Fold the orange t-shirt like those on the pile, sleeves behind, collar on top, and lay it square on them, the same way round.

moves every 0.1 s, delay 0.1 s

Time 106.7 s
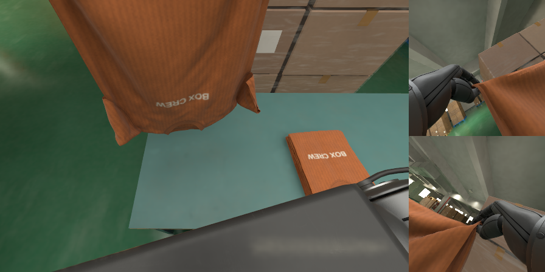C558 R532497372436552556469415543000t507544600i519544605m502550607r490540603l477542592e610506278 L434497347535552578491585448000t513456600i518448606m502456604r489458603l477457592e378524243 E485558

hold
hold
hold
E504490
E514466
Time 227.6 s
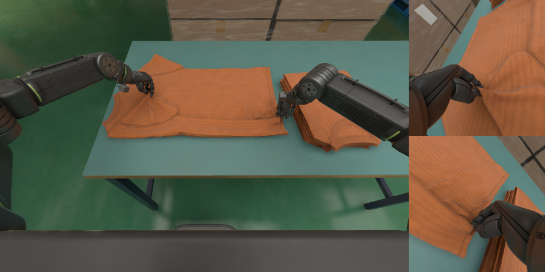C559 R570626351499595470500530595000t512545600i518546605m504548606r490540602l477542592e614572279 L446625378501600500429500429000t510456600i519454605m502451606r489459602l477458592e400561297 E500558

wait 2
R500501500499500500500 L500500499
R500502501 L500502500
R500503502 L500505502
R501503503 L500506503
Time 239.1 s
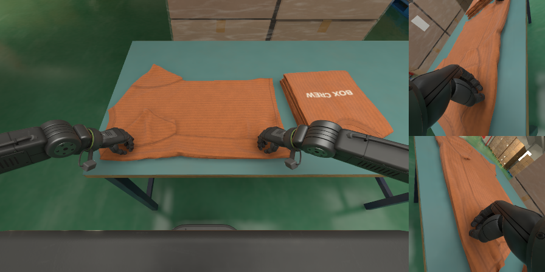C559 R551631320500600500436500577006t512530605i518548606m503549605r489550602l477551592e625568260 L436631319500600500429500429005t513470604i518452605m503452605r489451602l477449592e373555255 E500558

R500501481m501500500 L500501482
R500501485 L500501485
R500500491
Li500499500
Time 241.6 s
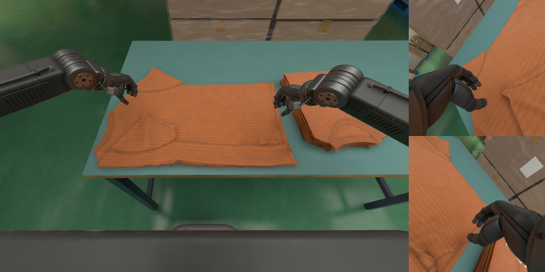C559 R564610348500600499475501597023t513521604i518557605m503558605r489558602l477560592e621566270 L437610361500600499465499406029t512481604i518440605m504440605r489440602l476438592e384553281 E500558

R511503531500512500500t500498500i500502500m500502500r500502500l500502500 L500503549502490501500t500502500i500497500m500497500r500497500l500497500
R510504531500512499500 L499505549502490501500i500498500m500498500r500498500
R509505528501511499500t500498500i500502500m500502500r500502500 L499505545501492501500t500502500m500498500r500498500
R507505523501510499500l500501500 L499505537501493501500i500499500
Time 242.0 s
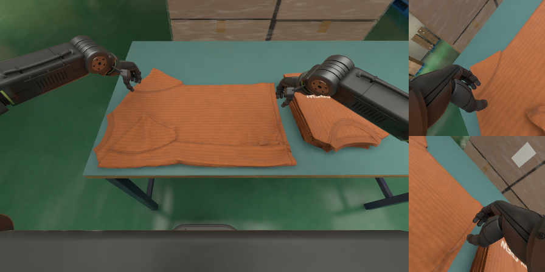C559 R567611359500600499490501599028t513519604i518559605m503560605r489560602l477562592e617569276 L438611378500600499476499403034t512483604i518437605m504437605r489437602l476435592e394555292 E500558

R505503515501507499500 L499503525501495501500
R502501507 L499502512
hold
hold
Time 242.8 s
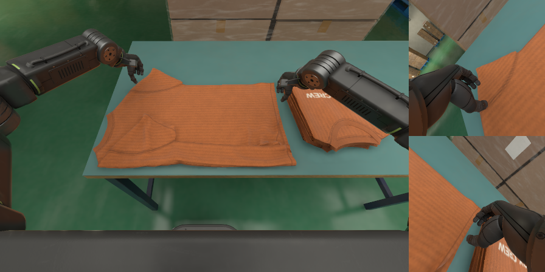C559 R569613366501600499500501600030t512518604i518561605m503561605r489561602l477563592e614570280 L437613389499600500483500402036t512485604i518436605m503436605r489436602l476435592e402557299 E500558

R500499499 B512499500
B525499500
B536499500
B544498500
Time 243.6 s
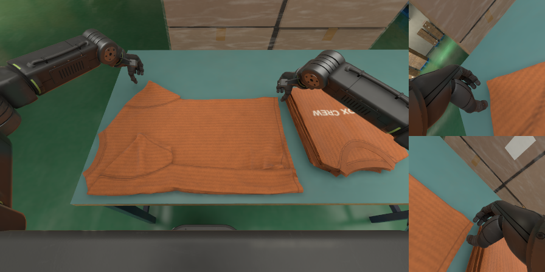C559 R569613365500600499500501600030t512518604i518561605m503561605r489561602l477563592e614570280 L437613389499600500483500402036t512485604i518436605m503436605r489436602l476435592e402557298 E500558

B515499500
hold
hold
hold
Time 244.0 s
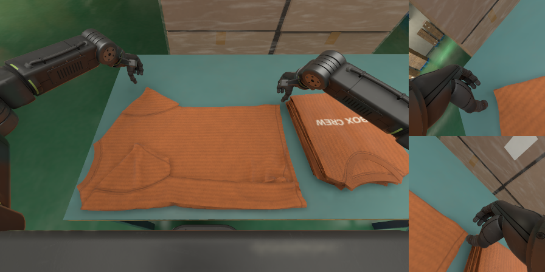C559 R569613365501600499500501600030t512518604i518561605m503561605r489561602l477563592e614570279 L437613388499600500483500402036t512485604i518436605m503436605r489436602l476435592e401556297 E500558

hold
hold
hold
hold
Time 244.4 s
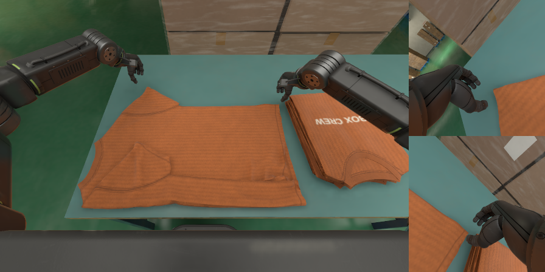C559 R570613366501600499500501600030t512518604i518561605m503561605r489561602l477563592e614570280 L437613389499600500483500402036t512485604i518436605m503436605r489436602l476435592e402557299 E500558

R500499498 L500499498
R500502500 L502501499
R500505502i500501500r500499500 L503505500500499500500
R500509504i500499500m500499500 L505509501500497500500
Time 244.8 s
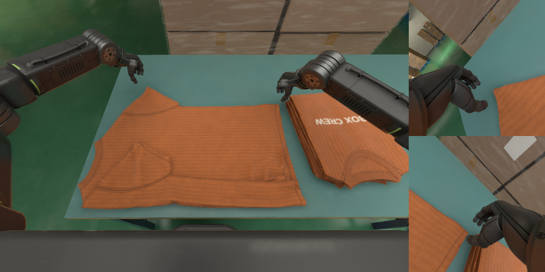C559 R570613366501600500500500600030t512518604i518561605m503561605r489561602l477563592e614571281 L437613389499600500483500402036t512485604i518436605m503436605r489436602l476435592e402557299 E500558

R500511504i500501500m500501500l500499500 L507512501500496500500t501499500i500501500m500501500r500501500
R500513504t500505500i500498500m500499500 L507513501500496500500
R500514504t500501500i500499500 L507513501501496500500l500501500
R500514503501500500500t500504500i500498500 L505514501501496500500
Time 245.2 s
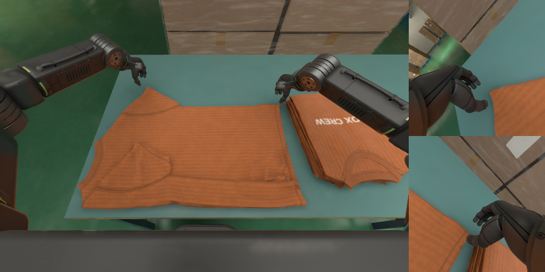C559 R570617367500600499500501600030t512519604i518561605m503561605r489560602l477562592e612572281 L440617390500600500486500401035t513484604i518437605m503437605r489436602l476435592e404559300 E500558

R500515502t500499500i500500501 L504515500501496499500
R500515501i500500501 L503515500
R500515501t500498500 L502514500500499500500
R500515500i500500499 L502515500
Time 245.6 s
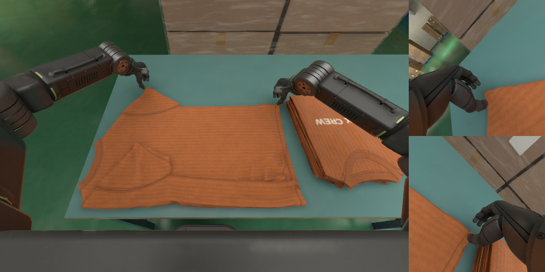C559 R570622369500600500499500600027t512520604i518560606m503560605r489560602l477562592e611574281 L441622391500600500491501400034t513484604i518437605m503437605r489437602l476435592e406561301 E500558

R500516499 L501516499
R500515499 L501516499
R500515499 L500515499
R500512499 L500512499
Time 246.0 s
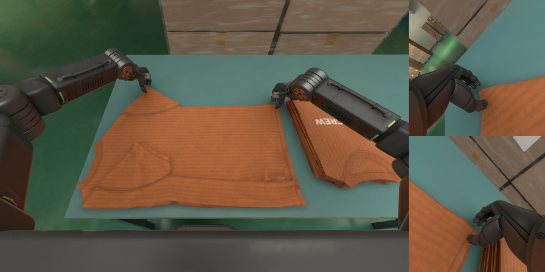C559 R570628369500600500499500600028t512519604i518560605m503560605r489560602l477562592e610577281 L442628391500600500491500400034t513484604i518437605m503437605r489437602l476436592e408564302 E500558

R499510499 L500509499
L500505499
hold
R500500499
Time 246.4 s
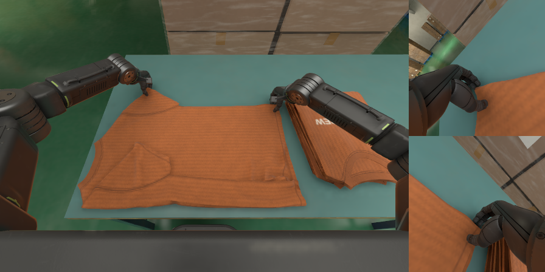C559 R570632369500600500499500600028t512519604i518560605m503560605r489560602l477562592e609578281 L442632391500600500491500400034t513484604i518437605m503437605r489437602l476436592e409566302 E500558

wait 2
R500500498i500501500r500497500l500497500 L500500498i500501500r500504500l501504500
R500500498500501500500t501507499i500497500m500498500r500495500l500495500 L500500497t500492499i500504499m500502499r500506500l501506500
R500500497t500502500i500499500r500498500l500499500 L500500496t500499500i500502500m500502500r500502500l500501500
R500500497t500504500i500496500m500495500r500496500l500497500 L500499495t500496500i500504500m500505500r500504500l500504500
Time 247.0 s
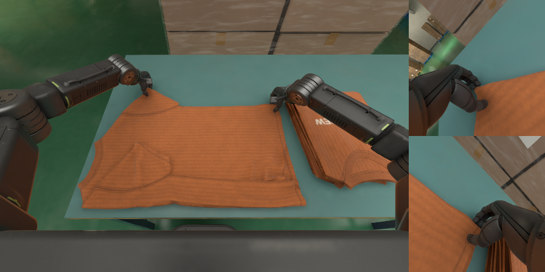C559 R570632369500600500500500600027t512520604i518560605m503559605r489558602l477559592e609578281 L442632391500600500491500400032t513482604i518439605m504438605r489440602l477439592e409566302 E500558

R500500497i500496500m500495500 L500499495t500498501i500504501
R500500496t500502500m500495500r500496500l500495500 L500499495i500504500m500505500r500505500l500505500
Rt500503500i500496500m500496500 L500500496t500497500i500505500m500505500
R500501496i500496500m500496500r500496500l500496500 L499500496t500495500i500506500m500505500r500505500l500505500
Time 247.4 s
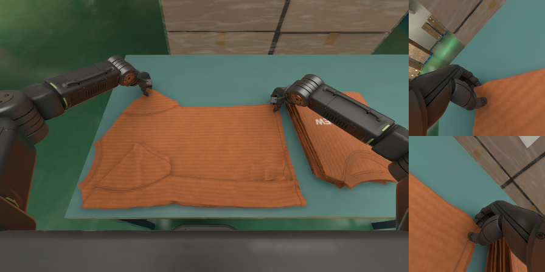C559 R570632368500600500500500600017t513525604i518555605m503554605r489554602l477556592e610578281 L442632390500600500491500400023t513478605i518443606m504443605r489444602l477443592e408566301 E500558

Rt500502501i500496500 L500500496m500505500
R500501496t500502501i500496500m500496500r500496500l500496500 L500500496t500496500i500506500m500505500r500505500l500505500
Rt500503500i500496500 L500500496t499495500m500505500
R500501496t500504500i500496500m500495500r500496500l500495500 L500500496500499500500t500495500i500506500m500505500r500505500l500505500
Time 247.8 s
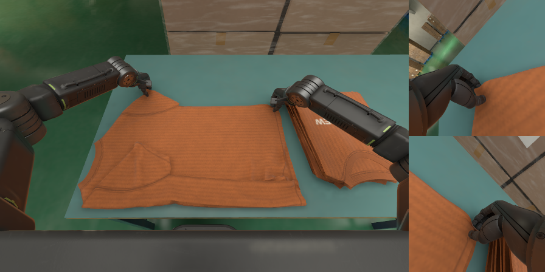C559 R570632367500600500500500600010t513528604i518551605m503550605r489550602l477552592e610578280 L442632389500600500491500400012t513474605i518449606m504449605r489449602l477448592e407566301 E500558

Rt500504500i500495500m500494500r500495500l500494500 L500500496t500495500i500506500m500505500r500505500l500506500
R500501497t500504500i500495500r500494500l500494500 L500500496t500495500i500507499m500505500r500505500l500506500
Rt500505500i500494500m500493499r500494500l500494499 Lt500494500i500508498m500506500r500506500l500506499
R500502498t499505500i500494499m500493499r500494500l500494499 Lt500493500i500508498m500506500r500506500l501506499
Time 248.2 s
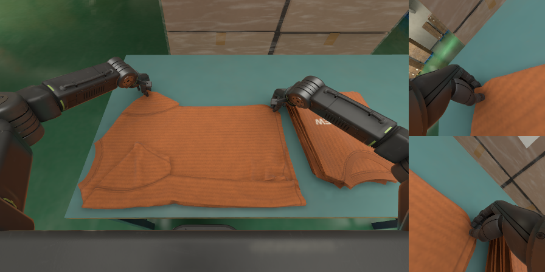C559 R570632367500600500500500600002t513531605i518546606m503546606r489544602l477545592e611578280 L442632388500600500492500400003t512470605i518454606m503454606r489455602l476455592e406566300 E500558

Rt499506500i500493498m500494499 Lt500497499i499505498m500507499r500505500
Rt499508498i499495498m500497498l500498500 Lt502481493i498511496m500506497
Rt501522491i498487495m501492496 Lt504466484i497518492m501510494
Rt504534481i497480490m502488493 Lt506456474i497524487m502512492
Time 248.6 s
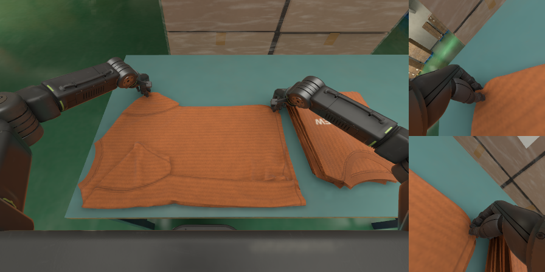C559 R570631367500600500500500600000t513533606i518544606m503543607r489539603l477540591e611578280 L442632387500600500492500400000t512471606i518457606m503459606r489461603l477460591e406566300 E500558

Rt505539475i498476487m502486492
Rt505538476i498477488
Lt507459475m502510494
hold
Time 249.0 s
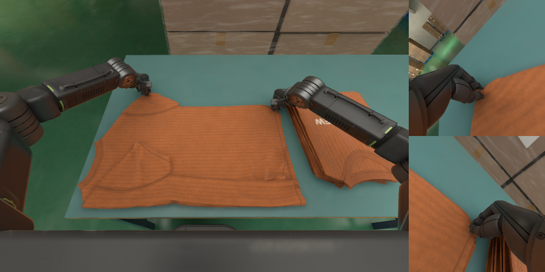C559 R570632367500600500500500600000t514536604i518543606m503541606r489538602l477540592e611578280 L442632387500600500492500400000t511467605i518456606m502460605r489462602l477461591e406566300 E500558

hold
hold
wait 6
R500500498 L499497498e499497500
R500498498 L499493496500501500500e496493499
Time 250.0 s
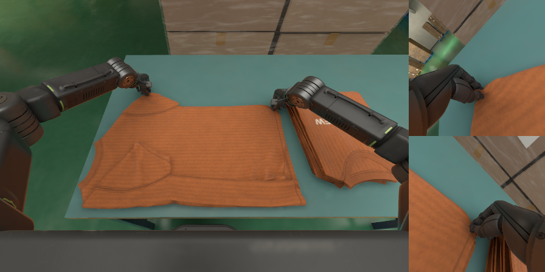C559 R570632367500600500500500600000t514537604i519543606m503541606r489538602l477540592e611578280 L442632387500600500492500400000t512467605i518456606m503460605r489462602l477461591e406566300 E500558

R500495497500500501500 L499487494500502499500
R500492497 L500481492
R500489496 L500477492500502500500
R500488496 L500476491500502500500
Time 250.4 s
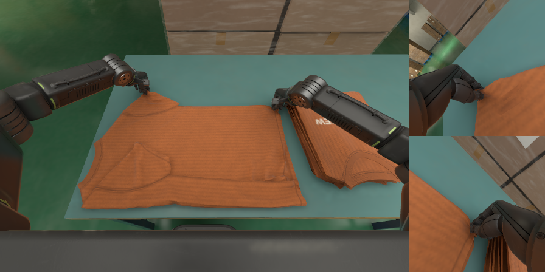C559 R570630365499600500500500600000t514537604i519543606m503540606r489538602l477540592e612578279 L441627385500600500490500400000t512467605i518455606m503460605r489462602l477461591e403563298 E500558

R500489496 L500477492500503500500
R500490497 L500478492
R500491497 L500481493499502500500
R500492498 L499485494499502500500
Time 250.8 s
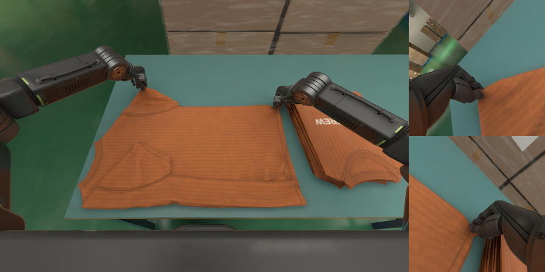C559 R570626365499600500500500600000t514537604i519543606m503540606r489538602l477540592e613576278 L441620383500600500488500401000t512467605i518455606m503460605r489462602l477461591e400560297 E500558

L500491496
L500496497
hold
hold
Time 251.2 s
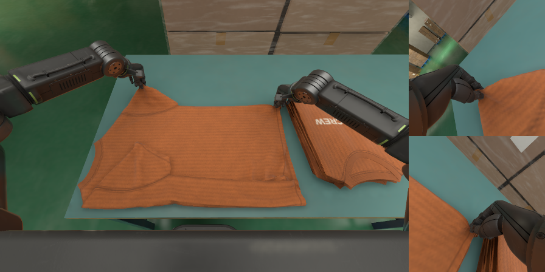C559 R570625364499600500500500600000t514537604i519543606m503540606r489538602l477540592e613576278 L441617382500600500486500401000t512467605i518455606m503460605r489462602l477461591e398558296 E500558

hold
R500497497 L500494496501501500500
R500494495501500500500 L500489492502501500500
R499491493502500500500 L500481487503502499500
R499489491503500499500 L500476482503502499500
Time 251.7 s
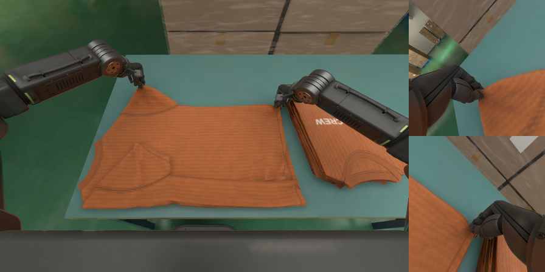C559 R570624364499600501500499600000t514537604i519543606m503540606r489538602l477540592e613575278 L441615380500600501485501401000t512467605i518455606m503460605r489462602l477461591e397558295 E500558

R500489489503500499500 L499474479503503499500
R500489488503500499500 L499475478503503500500e485488486
R500490488503500500500e507493493 L500478477503503499500
R500491488503500500500 L500480476504503499500
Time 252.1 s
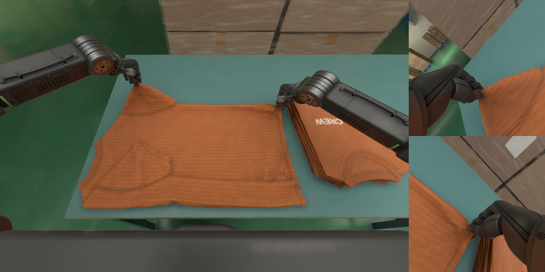C559 R570620361500600504500496600000t514537604i519543606m503540606r489538602l477540592e616574275 L441606374501600505482505402000t512467605i518455606m503460605r489462602l477461591e391555290 E500558

R499492487503500500500 L500483475504504499500
R500493486503500500500 L500485474503504499500
R500494485503500500500 L500487472503505499500
R500494485504500500500 L500489470503505499500
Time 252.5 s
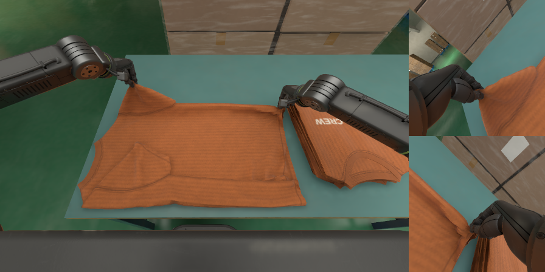C559 R570618356500600508500492600000t514537604i519543606m503540605r489538602l477540592e619572272 L441600366502599510478510403000t512467605i518455606m503460605r489462602l477461591e386552283 E500558

R500494484504500500500 L500490469503506499500
R500495483504500500500 L500490468503506499500
R500496482504500500500 L500492468503506499500
R500497483504499500500 L500494467503506499500
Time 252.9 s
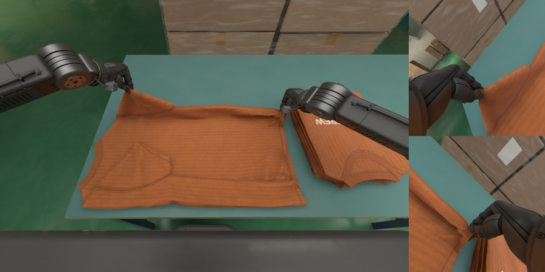C559 R570616351501599513500487599000t514537604i519543606m503540605r489538602l477540592e621570268 L441597356504599514472515405000t512466605i519455606m503460605r489462602l477461591e380551275 E500558

R500498483504499500500 L500496468502506499500
R500499484504499500500 L500498469502506498500
R500501484504499500500 L500502469502505498500
R500501485504499500500 L500506469502505498500
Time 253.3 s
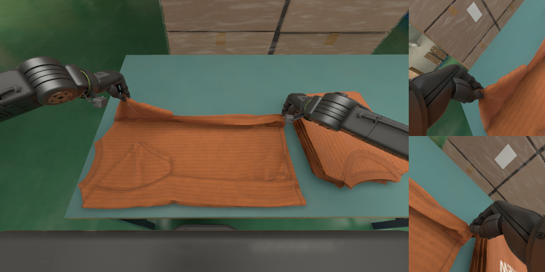C559 R570615346500598518499482598000t514537604i519543606m503540605r489538602l477540592e624568263 L441595345506598517466518408000t512466605i518455606m503460605r489462602l477461591e376551265 E500558

R500503485503498500500 L500509469503505499500
R500503485503498500500 L500511469503505499500
R500505485503498500500 L499513469502505499500
R500505485504499501500 L499515470502505499500
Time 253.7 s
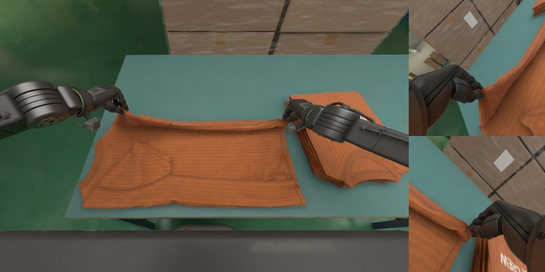C559 R570616341500598522497478597000t514537604i519543606m503540605r489538602l477540592e626566259 L441599335509597521461522411000t512466605i519455606m503460605r489462602l477461591e373551256 E500558

R501506486504498501500 L500516471502505499500
R500506487504498500500 L500517473502505499500
R500506488503498500500 L500518474502505498500
R500506488503499500500 L500518475502504498500
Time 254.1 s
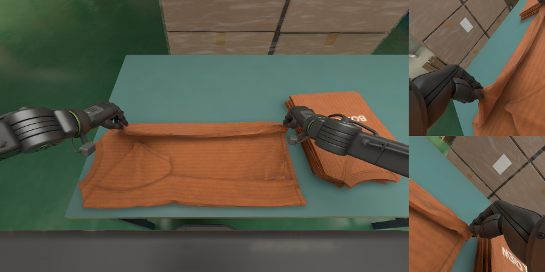C559 R570618337499596527495473596000t514537604i519543606m503540605r489538602l477540592e627564255 L441604325511597522456525414000t512466605i518455606m503460605r489462602l477461591e372551247 E500558

R501507489503499500500 L500519477502503499500
R500507489503498500500 L500520478502503499500
R500508490503498500500 L500523479502503499500
R500509491 L499524479501503499500
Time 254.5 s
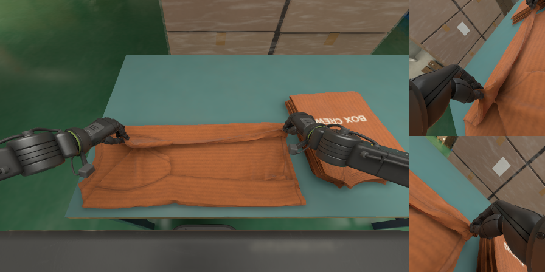C559 R570621334498595530494470595000t514537604i518543606m503540605r489538602l477540592e628564252 L441611318514596525453528416000t512466605i518455606m503460605r489462602l477461591e371550241 E500558

R500510491503499500500 L500526480501503499500
R500510492503499500500 L500526481501503499500
R500509493 L500523485501503499500
R501507494502499501500 L500518488
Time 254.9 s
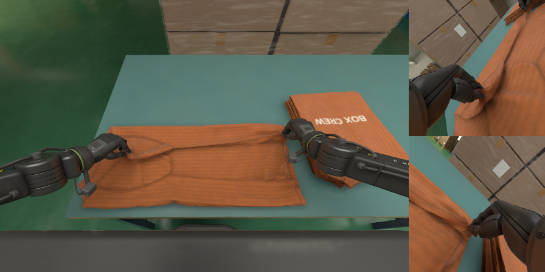C559 R569624331498594533493467594000t514537604i518543606m503540606r489538602l477540592e628564251 L441620311516595526451530418000t512466605i518455606m503460605r489462602l477461591e371550239 E500558

L501511492
L500505496
R500500499
hold
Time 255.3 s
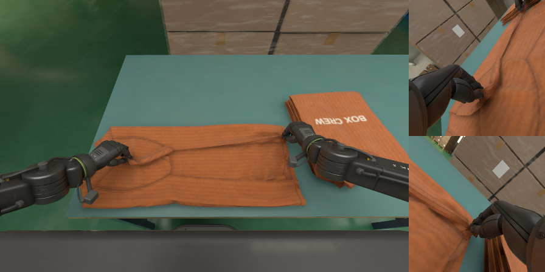C559 R570626330497594534492466594000t514537604i518543606m503540606r489538602l477540592e628564250 L441624309517595526450531419000t512466605i518455606m503460605r489462602l477461591e371551240 E500558

L500500499501500500500
hold
hold
hold
R500500498
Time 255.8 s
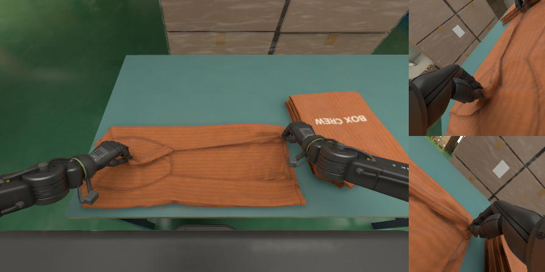C559 R570626330497594534492466594000t514537604i518543606m503540606r489538602l477540592e628564250 L441624309517595527450531419000t512466605i518455606m503460605r489462602l477461591e371551240 E500558

R500501497 L500500498
R500501494 L500501496
R500502493 L500502494
R500502492 L499502494
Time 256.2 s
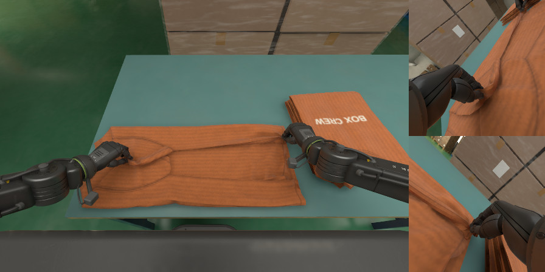C559 R570626329497594534492466594000t514537604i518543606m503540606r489538602l477540592e628564250 L441624308517595527450531419000t512466605i518455606m503460605r489462602l477461591e371551239 E500558

R500502492 L499502495
R500502493 L500502495
R500501494 L500502496
hold
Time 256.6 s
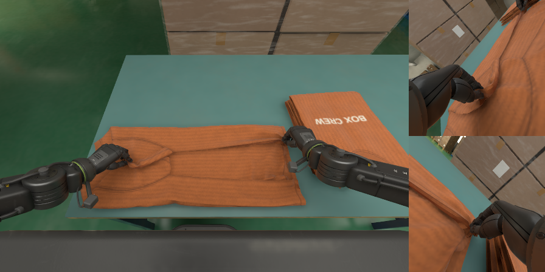C559 R570627327497594534492465594000t514537604i518543606m503540606r489538602l477540592e628563249 L441625307517595527450531419000t512466605i518455606m503460605r489462602l477461591e371551239 E500558

hold
R500500499
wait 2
Rt504535478
R500499498t504531481i497480490m501491494r500501500l499501500 L500499498t506465480i497523489m501509495r500499500l499499501
R500499497t501518491i498489495m501496497r500503500l499503500 L499499497t503478490i498514494m501504497r500497500l499497501
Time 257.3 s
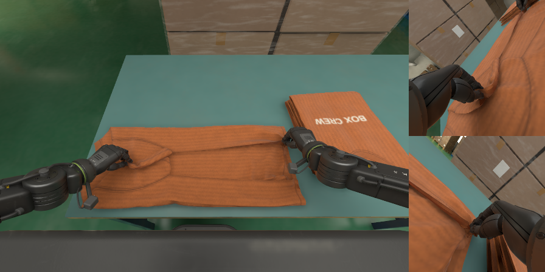C559 R570627326497594534492466594000t514537604i518543606m503540606r489538602l477540592e628563248 L441625307517595527450531419000t512466605i518455606m503460605r489462602l477460591e371551239 E500558

Rt499498499i500503499m500507499r500510500l499509501 L499499496t501499498i499500498m500494499r500491501l500490500
R500499497t499498500i499501499m499503499r500505500l500505500 Lt501499500i499502499m500497500r500495500l499495500
R501499497t499491501i499506499m499509500r500509500l500508500 L500499497t500505500i499497499m500492500r500493500l500493500
R501500496t499493501i499502499m500505500r500503500l500504500 L499499497t501503500i499500499m500494501r500497499
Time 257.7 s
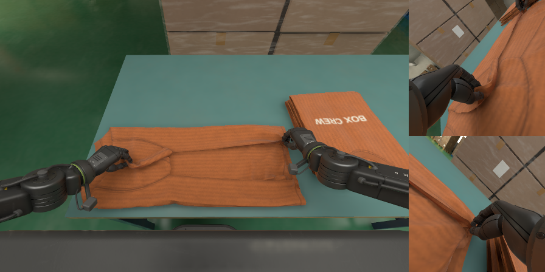C559 R570627326497594534492466594000t513535604i518547606m503545605r489545602l476546592e629562248 L441625306517595527450531419001t512467605i518452606m503456605r489455603l476453592e371550238 E500558

R500500496t499489500i499508499m500509500r500508500l500506500 L499499496t501509499i500494498m500489500r500493499l500493500
R500500496t500497500i500502500m500502500r500503500 Lt501503499i500498498m500495500r500498500l501498500
R500499497t500494500i500506501m500506501r500507500l500507500 L500500496t500506500i500493499m500493500r500493500l500494500
R500499497t501498500i501503501m500503500r500504500 Lt500503500i500496500m500498500l501495500
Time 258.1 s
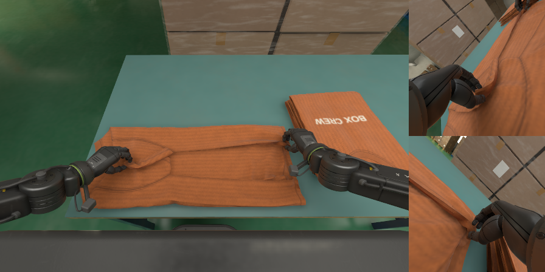C559 R570627325497594534492465594014t512526605i517552605m503552605r489552602l477553592e629562248 L441625305517595527450531419013t513473604i517448604m503446605r489450602l477448592e371550237 E500558

R500499497t500495500i500506500m500506500r500506500l500507500 L499499496t500508500i500492501m500494500r500491500l500490500
R500499496t500496500 Lm500495500r500493500
Ri500503500 L499499497
hold
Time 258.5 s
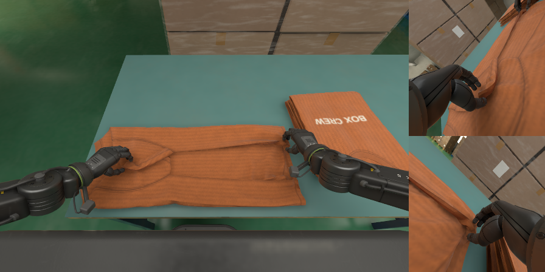C559 R570627324497594534492466594025t512521605i517558605m503558605r489558602l477560592e629561247 L440625304517595527450531419027t513481604i517441605m503440605r489440602l477438592e371550236 E500558

R500500499
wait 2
R500493497498500499500t500499500i500501500r500501500l500501500 L499493498499501501500t500501500i500499500r500499500
R499486496497500499500t500498500i500502500m500502500r500502500l500502500 L499487497498502502500t500502500m500499500l500499500
R499477496495500499500r500502500 L498483497497503502500i500499500r500499500
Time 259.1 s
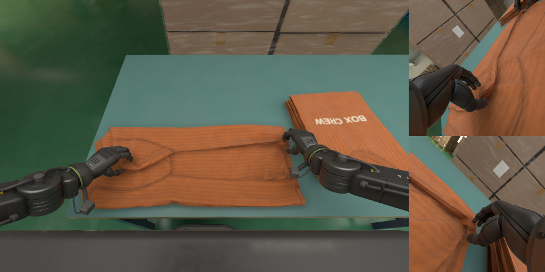C559 R570627324497594534492466594026t512520605i518559605m503559605r489559602l477561592e629561247 L440625304516595526450531419029t513482604i517440605m503439605r489439602l477438592e371549236 E500558

R498473496494499500500 L499487498497503501500
R498479497495499500500
R499488498
hold
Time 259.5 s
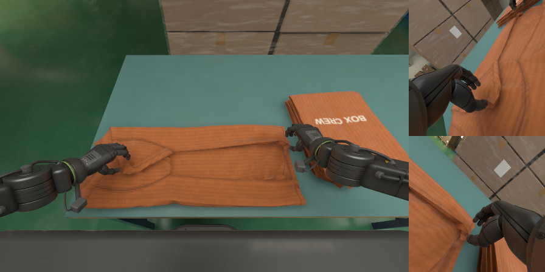C559 R569619322498596528491472596030t512518605i518560605m503561605r489561602l477562592e630556247 L440620303515596523447527420032t513483604i517439605m503438605r489438602l477437592e372546234 E500558

L500499499
hold
R500499500t500498500i500502500m500502500r500502500l500502500 L500498501t500501500i500498500m500499500r500498500l500498500
R499494504498500500500t500497500r500503500l500503500 L501495510499500501500
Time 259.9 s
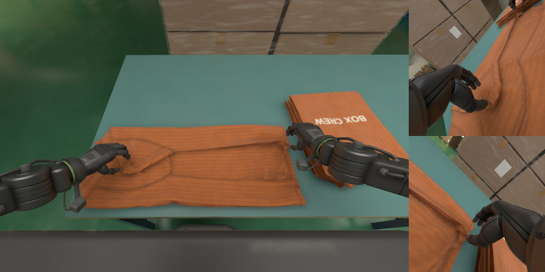C559 R569618322498596527491473596030t512518605i518561605m503561605r489561602l477562592e630555246 L440620303516596522447527420032t513483604i517439605m503438605r489438602l477437592e372546233 E500558

R499488510497500500500t500499500i500501500m500501500r500501500l500501500 L503490522497500503500t500500501i500499500r501500500l500499500
R498480519495501500500 L506484537495501504500i500501500r500501500
R497475526494501500500t501502500r500498500l500498500 L510480547493501506500t500498500i500502500m500502500r500502500l500501500
R495474529493500500500t501501500i500499500m500499500l500499500 L516478547492501506500t500495499l500502500
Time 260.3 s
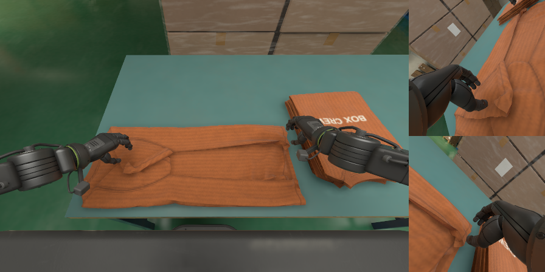C558 R569614326498597523492477597033t512517605i518562605m503562605r489562602l477564592e630556248 L441617312512598519445522419033t513484605i517438605m503437605r489438602l476435592e371548239 E500558

R493476530493500499500t500501500m501500500l500499500 L522478540491501506500t500499499l500501500e508521552
R492481531493500499500i500499500m500499500 L529480527493500505500l500501500
R490485531494500500500m500499500e487518535 L535483517495499504500t500501500
R487488533495500500500 L541486509496496502500
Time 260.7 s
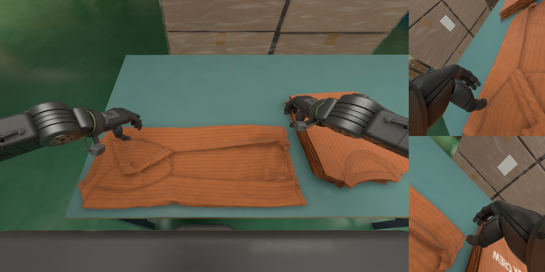C559 R567607337499599514492486599031t512518605i518561605m503562605r489561602l477563592e627562256 L448610325505599508444510418030t513482604i517439605m503439605r489439602l476437592e373555255 E500558

R485490534496499500500 L546487505497495502500
R482491535496500499500 L550488503498495501500
R481492536496500499500 L553489501498495501500
R479493535497500500500 L556490499498495501500e540514557
